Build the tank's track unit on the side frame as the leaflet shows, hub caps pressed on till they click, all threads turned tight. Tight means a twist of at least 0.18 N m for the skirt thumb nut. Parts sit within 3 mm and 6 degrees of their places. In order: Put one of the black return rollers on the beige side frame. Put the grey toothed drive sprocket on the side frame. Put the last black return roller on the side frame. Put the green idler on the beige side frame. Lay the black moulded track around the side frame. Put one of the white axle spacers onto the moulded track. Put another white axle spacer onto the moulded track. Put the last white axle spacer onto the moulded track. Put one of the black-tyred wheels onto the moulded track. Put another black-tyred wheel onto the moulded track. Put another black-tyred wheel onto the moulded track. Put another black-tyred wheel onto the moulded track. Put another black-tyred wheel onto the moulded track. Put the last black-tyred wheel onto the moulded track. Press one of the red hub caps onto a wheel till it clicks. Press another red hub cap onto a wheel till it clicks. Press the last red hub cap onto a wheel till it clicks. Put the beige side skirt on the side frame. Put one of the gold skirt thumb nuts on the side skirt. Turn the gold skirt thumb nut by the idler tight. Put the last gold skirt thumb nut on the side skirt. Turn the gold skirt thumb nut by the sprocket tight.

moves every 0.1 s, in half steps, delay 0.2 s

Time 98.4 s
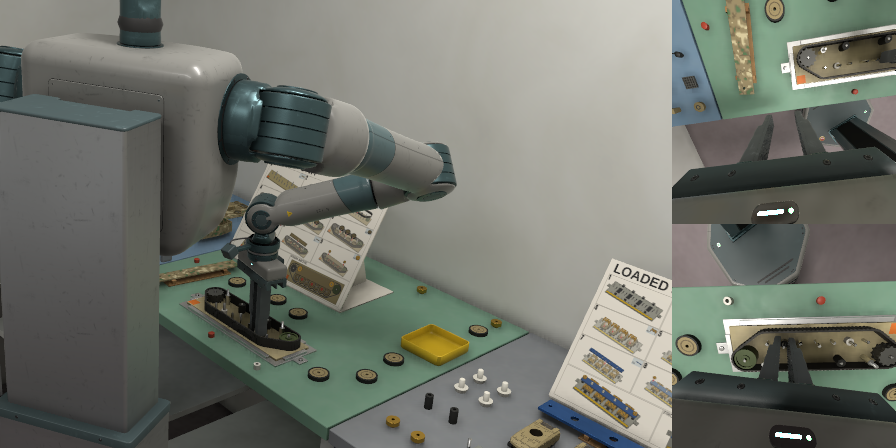C520 R474713644500600500445500583024e551612629 L415687678500600500569500427040e333600682

R500472498
R500442498
R504418500
R510410500500502500540 L504498494500500500490
R530414503500504500500 L521500477
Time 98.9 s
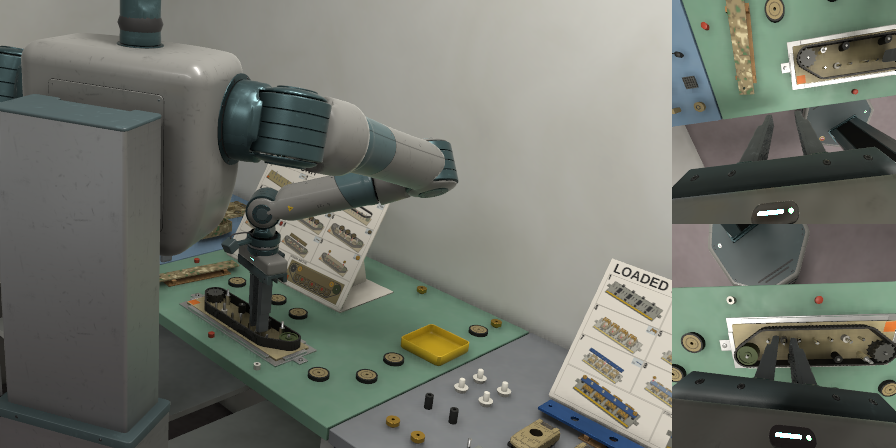C520 R474706644500600500445500583020e552608629 L415687678500600500569500427040e333600682

R554426507500508500500e551436475 L542502454
R589452514500512500500e568444453 L565504431
R615478520500514500500e577456434 L580504414
R631496521500516500500e578468422 L587504406
R635504523500518500500e574474418 L591504403
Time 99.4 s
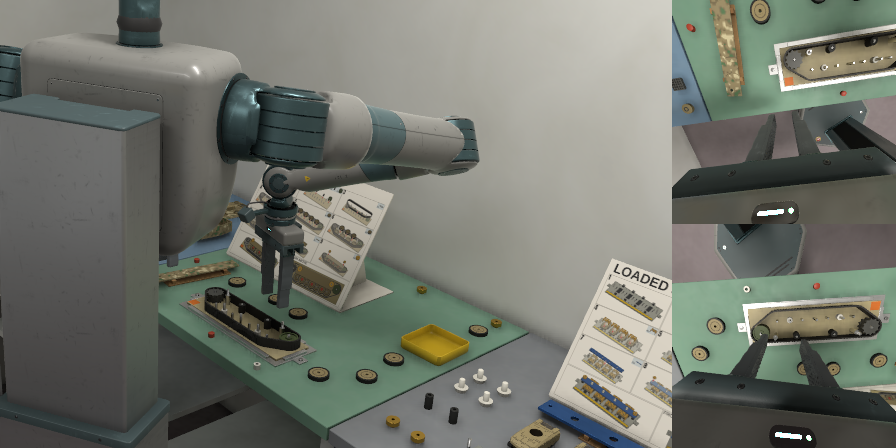C520 R487693647500600500450500587060e563596623 L424688668500600500569500427030e343604685

R637506523500518500500e564478421 L591504401
R637508525500518500500 L589504401
R635508525500518500500 L587506402
R635508525500518498500 L589506401
R635506525500518498500 L589506403
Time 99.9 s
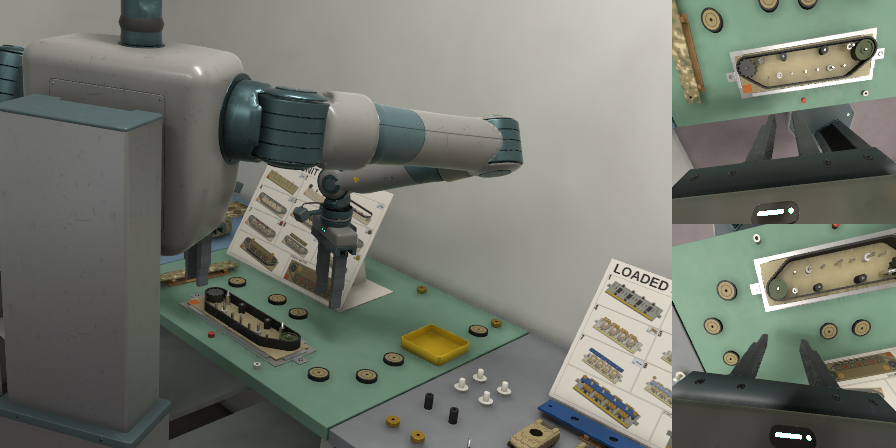C520 R516694652499600500461500592060e578591606 L443690648499600500569500427030e368613686

R635506523500518498500 L589506401e631536471
R635506525502518500500 L589504401
R635508525502518500500e520494459 L587504402
R635508523502518498500e514496469 L585506404
R635506523500518498500e509498480 L580510412
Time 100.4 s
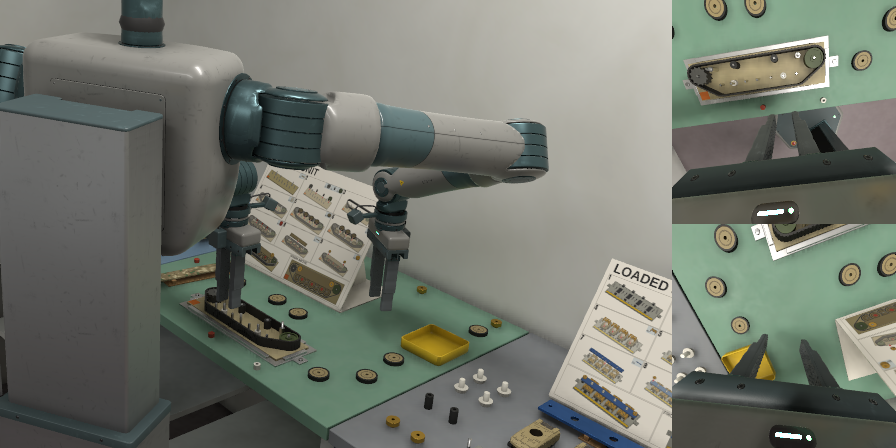C520 R544696658499600500474500597060e585589594 L463691629499600500569500427030e396621680

R633506525500518498500e505502486 L564522427
R635506525500518498500e502506494 L547536446
R633506525502518498500e498510504 L526548465
R633506525502518498500 L513552481
R626504528502514498500 L504544492
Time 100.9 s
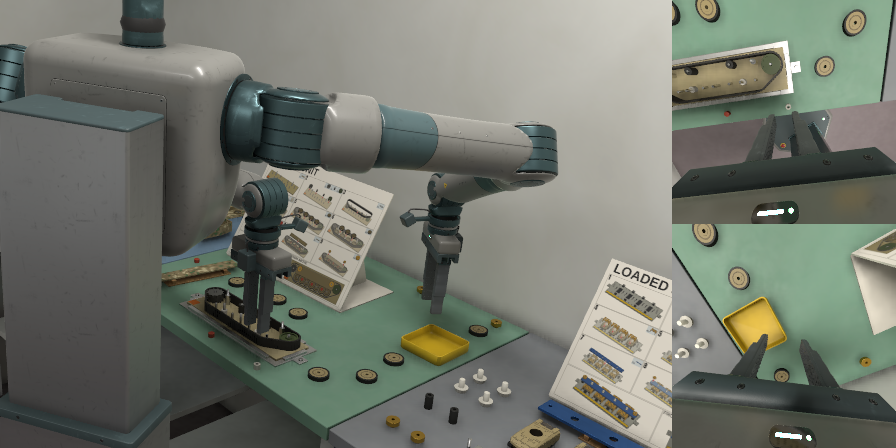C520 R573698664499600500487500599060e586590590 L476697614499600500569501427030e413628671

R615504526500510498500 L500534496
R591510523500506498500 L500522498
R565518519 L498514498
R537522512
R516520505
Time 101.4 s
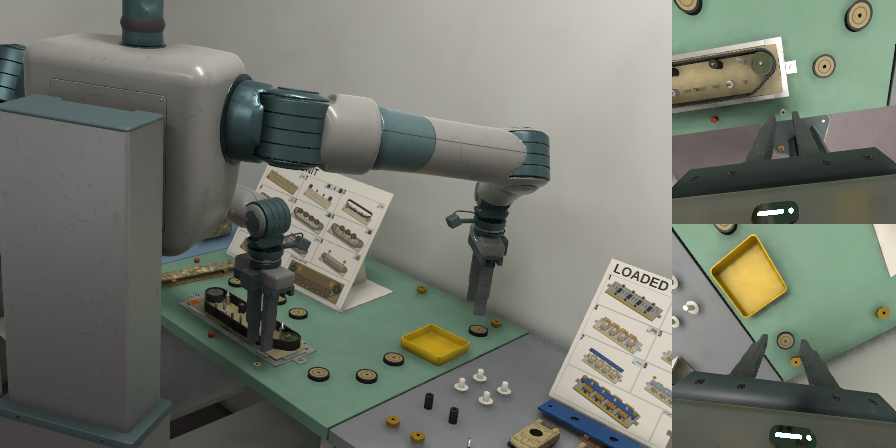C520 R596701670499600499494500600060e583594595 L477704614499600500569500427030e413632669

R502516502
R498510498
R498504498
R498500498
hold
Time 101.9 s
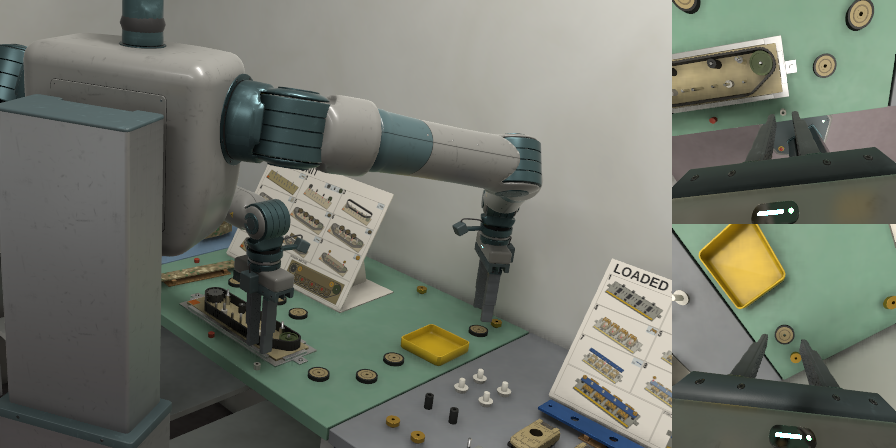C520 R598705671500600500494500600060e582596597 L477704613500600500569500427030e413632668

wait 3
R496496498 L496500500
R494494498
hold
L496498498
hold
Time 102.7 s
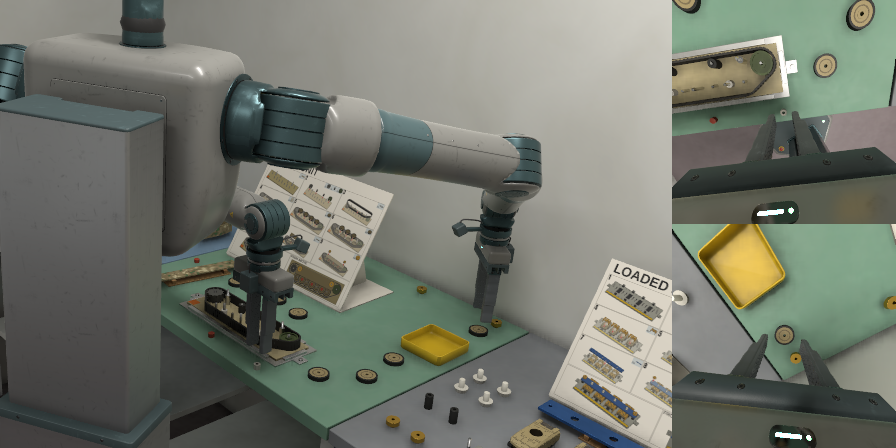C520 R598705671500600500494500600060e582596597 L477705614500600500569500427030e413632669

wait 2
L496514498
L494530498
L494544498
L496546500
L498542500
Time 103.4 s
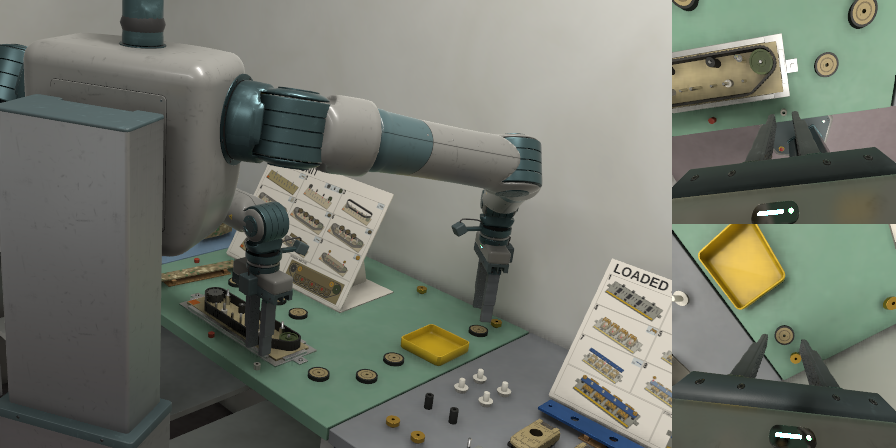C520 R598704671500600500494500600060e582596597 L476708614499600500569500427030e412634668

L498536500
L498522498
hold
hold
L498500500502500500470
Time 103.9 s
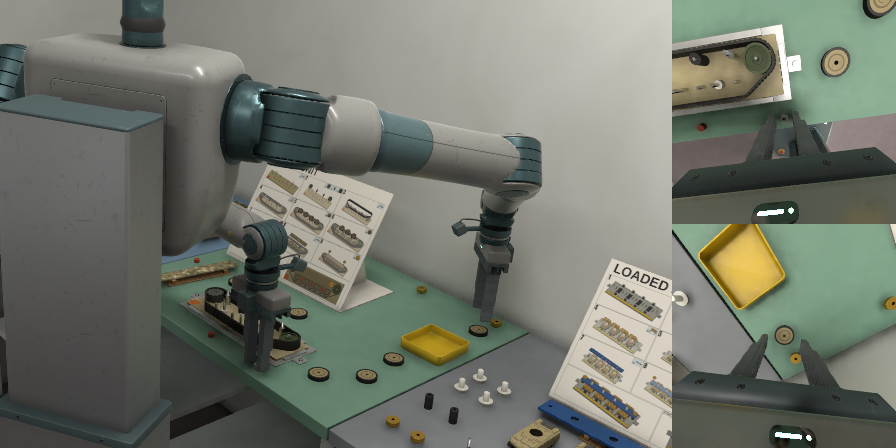C520 R598704671500600500494500600060e582596597 L476715614499600500569500427030e410637666

hold
hold
hold
hold
hold
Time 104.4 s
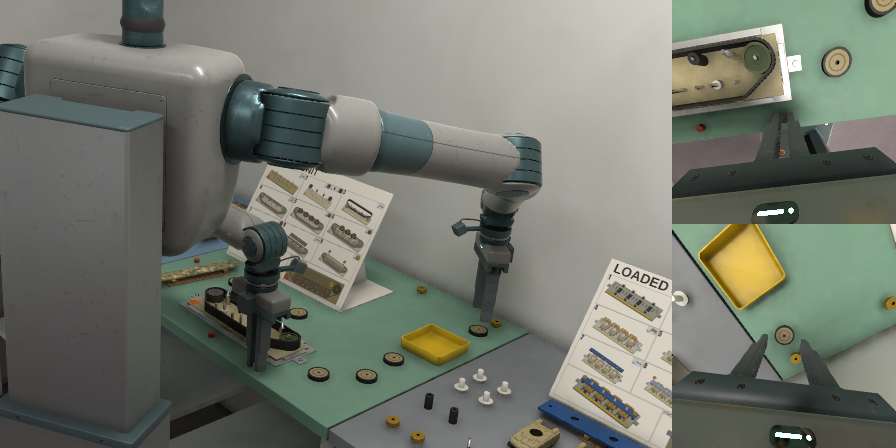C520 R598704671500600500494500600060e582596597 L476716614499600500569501427013e411637666

L498470498
L498440498
L498414502
L494406508e508450532
L488416533e492444540
L479430561
L471454594
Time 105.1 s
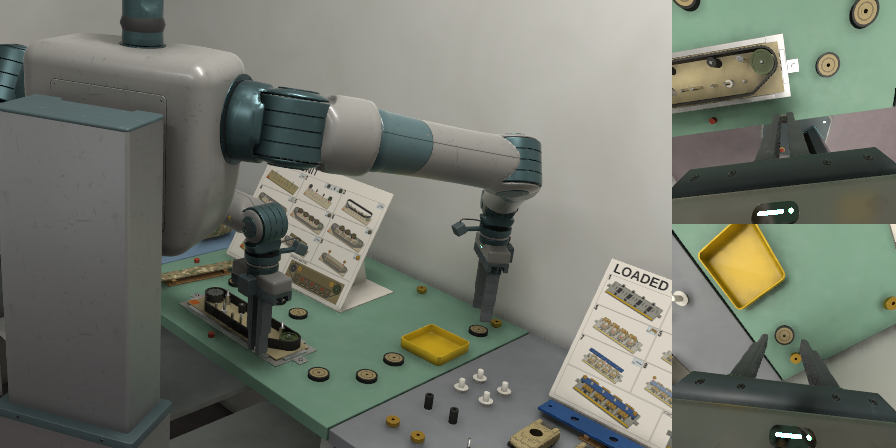C520 R598704671500600500494500600060e582596597 L476702615500600501569500427013e412630670

L462476616
L458490630
L459496632
L462502626
R498498498 L467508610
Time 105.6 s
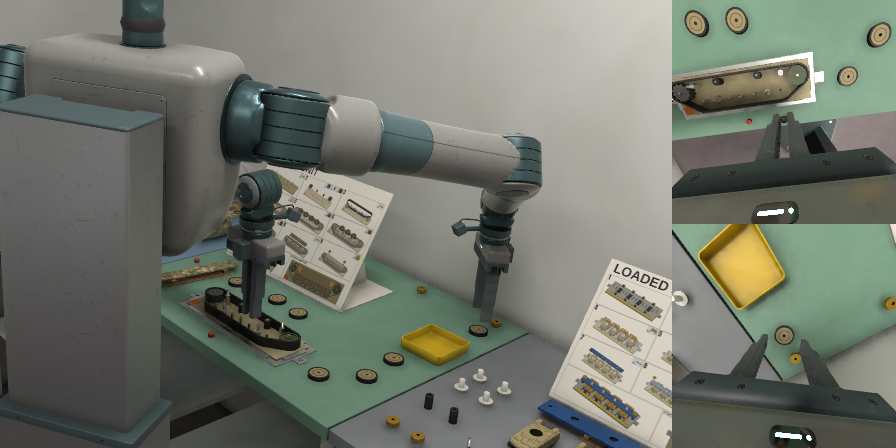C520 R598704671500600500494500600060e582596597 L469695636499600500569501427013e396620681

L474526579
L482540547
L491544520
L494536506
L498526500
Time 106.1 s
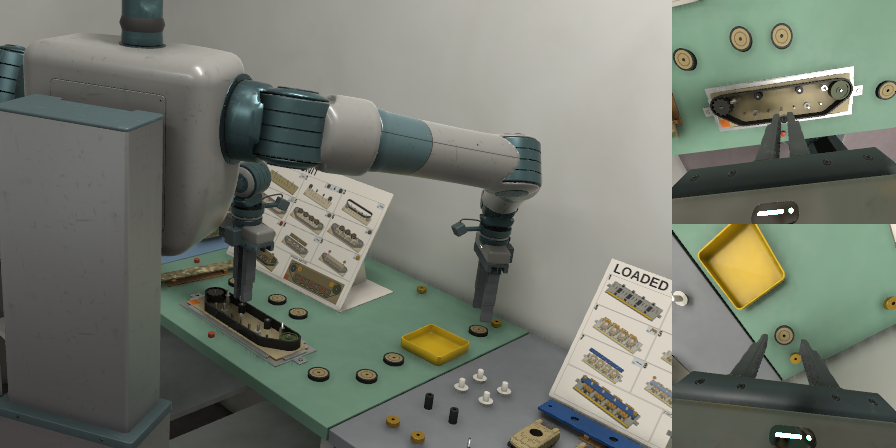C520 R598705671500600500494500600060e582596596 L464700654499600500569500427013e386619683

L498516500
L498508500
hold
hold
hold
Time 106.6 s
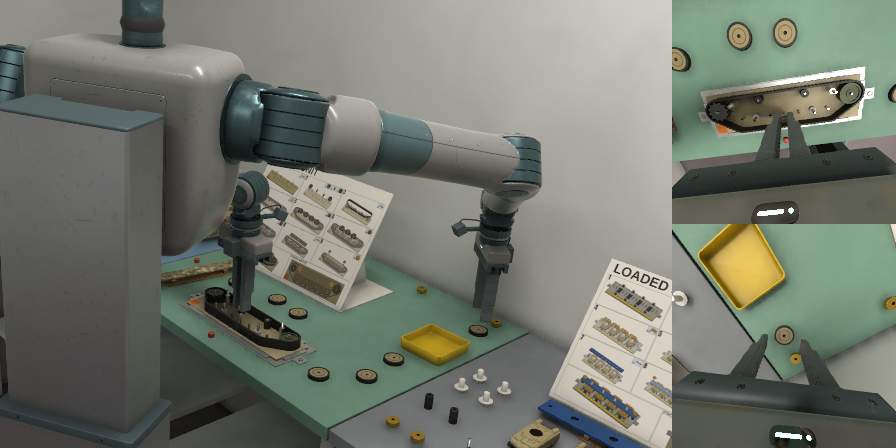C520 R598705671500600500494500600060e582596597 L464704655499600500569501427013e385621682

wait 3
R496512498 L496500496
R496526498 L496502496
R496540498 L496506496
R498542500 L496510498
R498538500 L498514498
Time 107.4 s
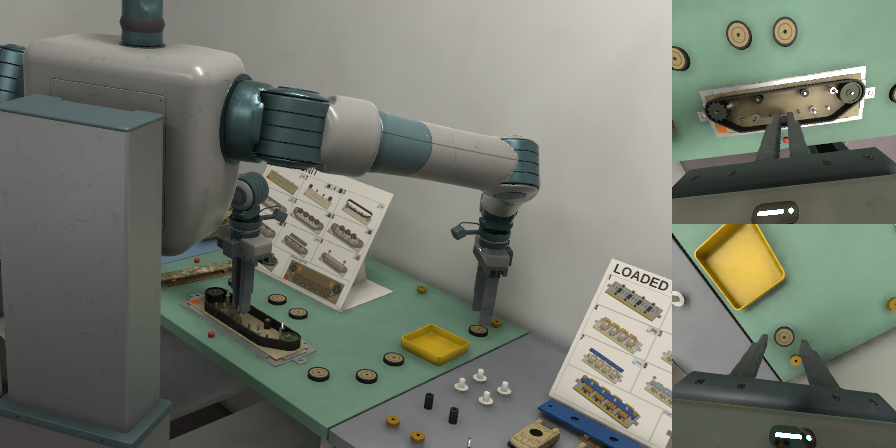C520 R597708671500600500494500600060e581599598 L464705655499600500569501427013e385622682

R498532498 L498516498
R496520498
L498506498500500498500
hold
hold
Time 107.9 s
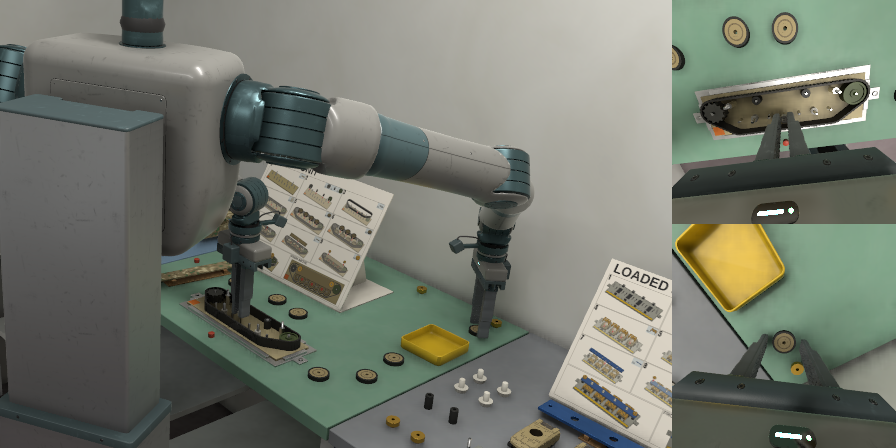C520 R597715671500600500494500600060e579603600 L464708654499600500569501427013e385623681

hold
R498496498500500500460
R498496498500500500460
R498496498500500500460
R498498498500500500490
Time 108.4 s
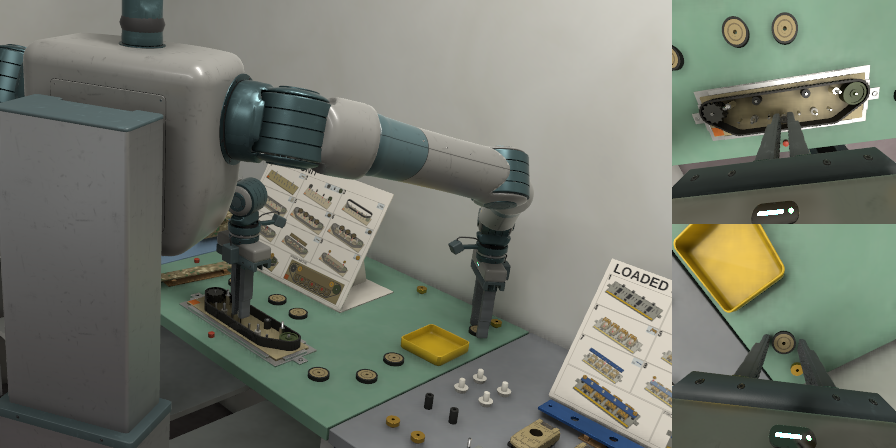C520 R597715671500600500494500600043e579603600 L464708655500600500569500427013e385624681

R498498498500500500490
R498496498500500500490
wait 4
L498508498e506498500
R498492498 L498518498
R498468498 L498524498
R496438498 L496526500
